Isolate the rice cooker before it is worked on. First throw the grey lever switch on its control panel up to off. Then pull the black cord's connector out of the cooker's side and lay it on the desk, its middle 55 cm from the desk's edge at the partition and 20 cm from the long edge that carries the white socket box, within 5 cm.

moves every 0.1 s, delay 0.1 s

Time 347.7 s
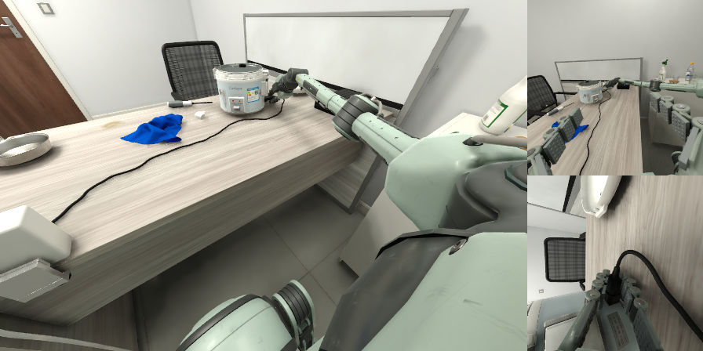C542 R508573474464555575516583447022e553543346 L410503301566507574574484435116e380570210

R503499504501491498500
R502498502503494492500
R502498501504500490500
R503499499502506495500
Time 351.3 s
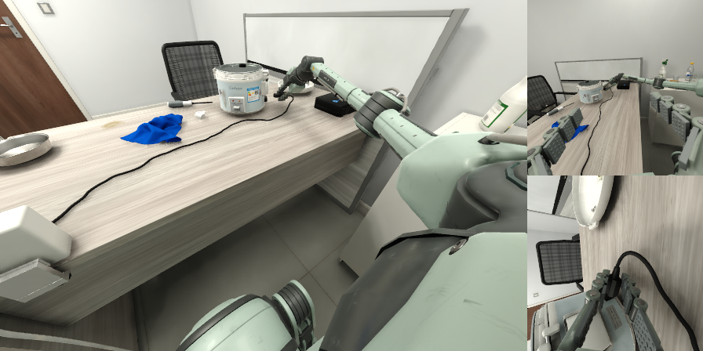C542 R521566464466566567514574434022e568539343 L410503301567507574574484435116e380570210

R497494452484505502500e529492490
R488499452486505501500
R482501453487504502500
R480504454487504502500
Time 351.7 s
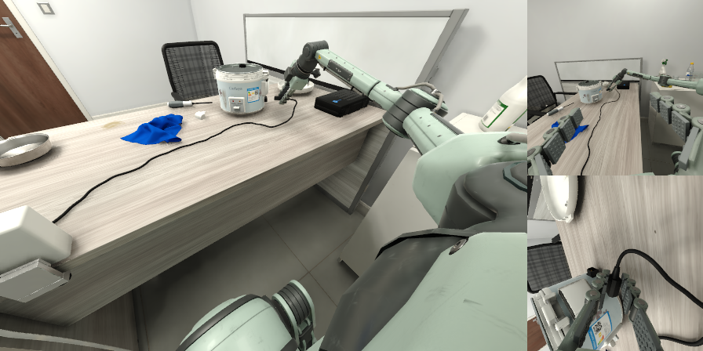C542 R518565445469576557507561421022e578538340 L410503301567507574574484435116e380570211

R480503454488505502500
R479503453488505502500
R479503454488504501500
R479505456488504501500
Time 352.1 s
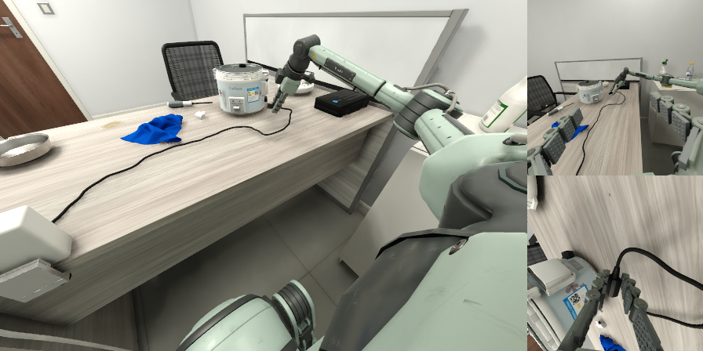C542 R508566422471585544498545411022e583537337 L410503301567507574574484435116e380570210

R482507460489504501500
R487513472492502501500
R493518485496501501500
R497517494498501501500
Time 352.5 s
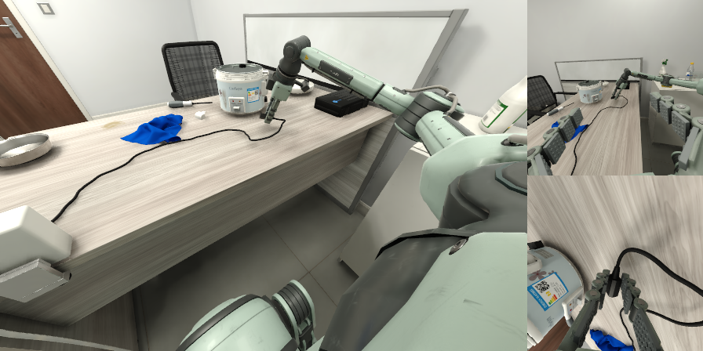C542 R503571410472589535494535406022e584539337 L410503301566507574574484435116e380570210

R499511498
R500506499
hold
hold
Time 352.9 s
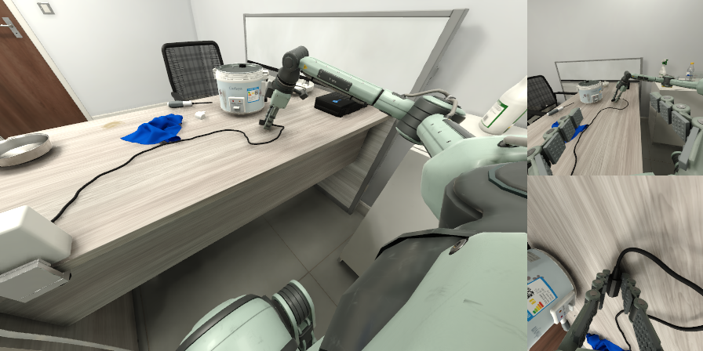C542 R502575409471589535494534406022e585540336 L410503301566507574574484435116e380570210

hold
R500500500500500500530
hold
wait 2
R500500500
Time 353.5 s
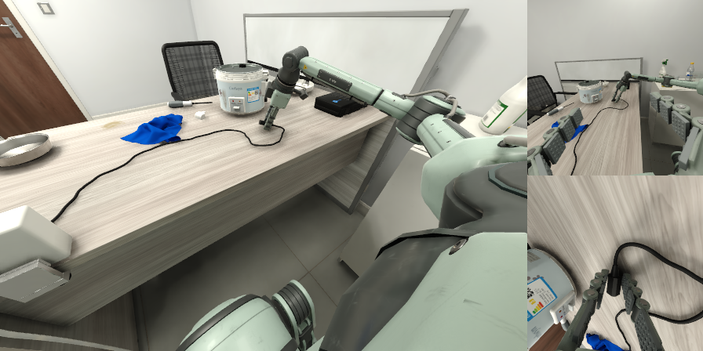C542 R502575409471589535494535406037e585540336 L410503301566507574574484435116e380570210

hold
hold
hold
R500498500
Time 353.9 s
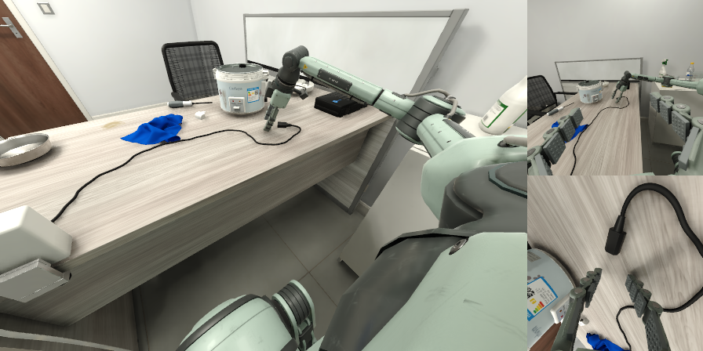C542 R502574409471589535494534406051e584540336 L410503301566507574574484435116e380570210

R500494500
R501485498
R503476496
R504468491500500500540
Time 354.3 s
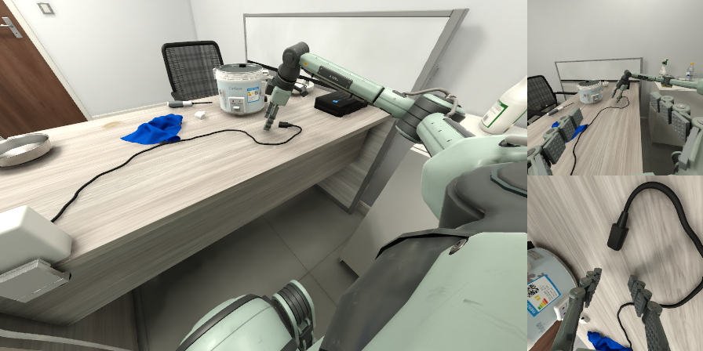C542 R503571409471589535494534406052e584539336 L410503301566507574574484435116e380570210

R506464484500500500540
R507465480500500500540
R506470480499500500540
R504478484499500500540
